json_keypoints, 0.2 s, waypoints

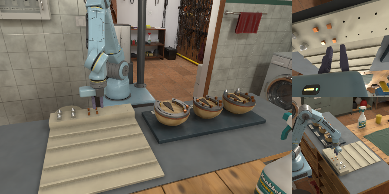R 407 -140 87, 0 0 -100, 0 100 0, 20. Base. Camera 1159 -196 486, -85 30 -44, 31 95 3
{"arm": {"points": [406.8, -140.8, 206.5, 407.2, -160.3, 86.5, 407.1, -120.4, 86.6]}, "base": [0.0, 0.0, 0.000]}

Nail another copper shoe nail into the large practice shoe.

{"arm": {"points": [403.2, -147.5, 199.5, 403.4, -167.3, 79.5, 403.3, -127.5, 79.5]}, "base": [0.0, -0.1, 0.000]}
